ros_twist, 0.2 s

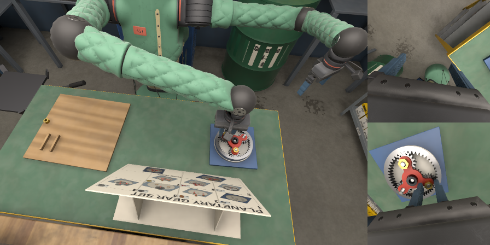R 686 362 64, 0 0 -100, -9 -100 0, 28. L 494 704 130, 0 0 -100, 50 -87 0, 110. Camera 1044 203 746, -50 -1 -86, -4 100 2

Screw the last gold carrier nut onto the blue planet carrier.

right_twist: {linear: {x: 0.002, y: 0.000, z: -0.001}, angular: {x: 0.00, y: 0.00, z: 1.96}}
right_gripper: {position: 0.028}
left_twist: {linear: {x: 0.000, y: 0.000, z: 0.000}, angular: {x: 0.00, y: 0.00, z: 0.00}}
left_gripper: {position: 0.110}
